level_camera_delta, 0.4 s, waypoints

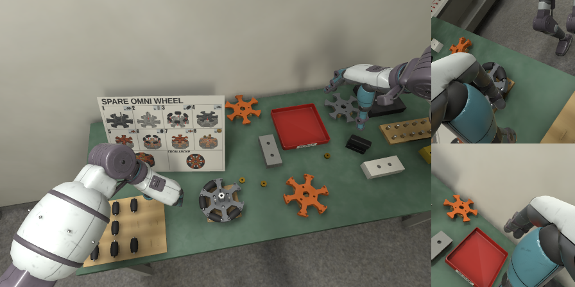R 347 583 463, 0 100 0, -36 0 93, 119, tips 21 -14 152, 30 130 154, 6 130 155. L -175 770 259, -11 98 15, -96 -14 23, 20, tips 21 -30 153, 22 -86 155, 9 -54 93. Base. Camera 1687, -3 86 51, 100 3 0

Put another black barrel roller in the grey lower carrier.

R500500500500500500500 L384510517491468488500t500499500i500500500m500500500 B500500500
